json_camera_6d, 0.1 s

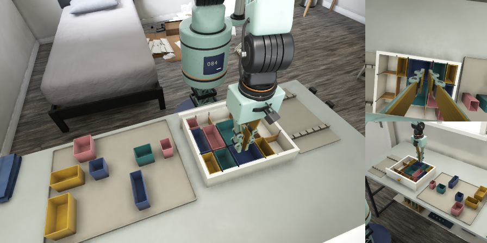R 199 76 695, 6 66 75, -95 26 -15, 13. Camera 713, -5 -66 -75
{"arm": {"position": [0.199, 0.076, 0.695], "rotation": [0.294, 0.702, -0.649, -0.954, 0.258, -0.153], "gripper": 0.013}}

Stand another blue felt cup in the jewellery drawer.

{"arm": {"position": [0.139, 0.093, 0.686], "rotation": [0.301, 0.700, -0.647, -0.953, 0.254, -0.168], "gripper": 0.013}}
